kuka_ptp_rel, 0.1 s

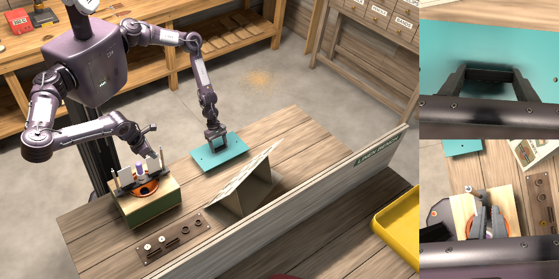R joints 94 52 -112 128 -49 -16 -80, 396 -81 1048, 22 36 -91, 85 -52 0, 8. L joints 62 50 -120 75 -10 -6 -91, 502 304 782, 38 -19 -90, -43 -90 0, 69. Torso joints 881. Base. Camera 1146 -819 2231, -36 58 -73, 85 52 -1

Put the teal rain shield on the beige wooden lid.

R: PTP_REL {A1 -1.33, A2 -0.08, A3 -0.92, A4 -3.12, A5 1.73, A6 -1.41, A7 1.54}
R: GRIP(40.1)
L: PTP_REL {A1 3.27, A2 1.94, A3 -0.72, A4 4.88, A5 -2.16, A6 -2.05, A7 1.03}
L: GRIP(59.6)
